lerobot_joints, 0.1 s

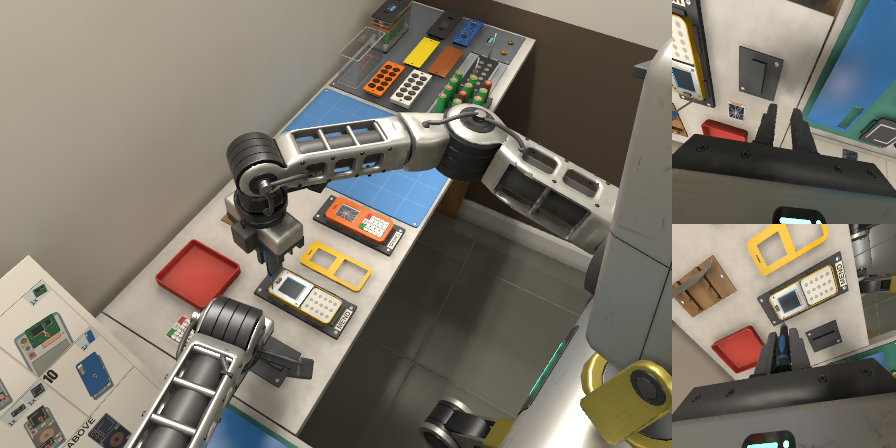R joints 96 0 -86 61 -87 97 155, 500 38 114, 0 -1 -100, -100 6 0, 16. L joints 115 48 -118 117 91 -66 80, 428 177 61, 20 -7 -98, -22 97 -11, 20. Torso joints 304. Base. Camera 160 307 759, 38 -48 -79, -76 -65 3
{"right_j1.pos": 95.7, "right_j2.pos": 0.0, "right_j3.pos": -85.7, "right_j4.pos": 61.2, "right_j5.pos": -87.2, "right_j6.pos": 96.7, "right_j7.pos": 154.9, "right_grip.pos": 14, "left_j1.pos": 114.6, "left_j2.pos": 48.2, "left_j3.pos": -118.1, "left_j4.pos": 117.3, "left_j5.pos": 91.4, "left_j6.pos": -66.4, "left_j7.pos": 79.9, "left_grip.pos": 19, "t1.pos": 304.4, "forward.pos": 0.0, "left.pos": 0.0, "turn_left.pos": 0.0}

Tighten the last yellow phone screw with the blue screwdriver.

{"right_j1.pos": 95.4, "right_j2.pos": 0.9, "right_j3.pos": -85.5, "right_j4.pos": 63.3, "right_j5.pos": -87.5, "right_j6.pos": 96.7, "right_j7.pos": 127.1, "right_grip.pos": 0, "left_j1.pos": 114.5, "left_j2.pos": 48.2, "left_j3.pos": -118.1, "left_j4.pos": 117.3, "left_j5.pos": 91.3, "left_j6.pos": -66.3, "left_j7.pos": 79.9, "left_grip.pos": 19, "t1.pos": 304.5, "forward.pos": -0.1, "left.pos": 0.0, "turn_left.pos": 0.0}
